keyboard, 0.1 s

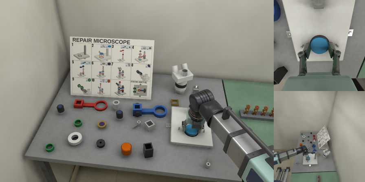R 247 853 691, 3 98 21, 99 0 -11, 54. Base. Camera 891, 0 67 74, 100 -1 0

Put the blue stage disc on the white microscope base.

> a1 s1 x10
